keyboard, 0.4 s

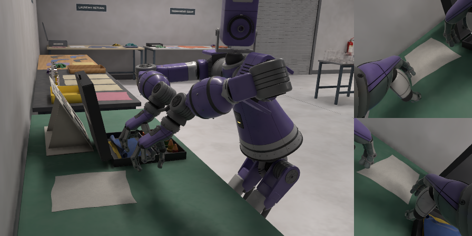R -135 454 1204, 0 100 0, -96 0 -28, 52, tips 15 13 124, 24 80 125, 6 80 125, -10 40 66. L -74 454 1043, 0 100 1, 96 0 29, 52, tips 15 -14 124, 24 -80 125, 7 -81 125, -10 -40 66. Base. Camera 556, 1 27 96, 100 -3 0

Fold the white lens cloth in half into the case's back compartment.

B 2 11 0.0
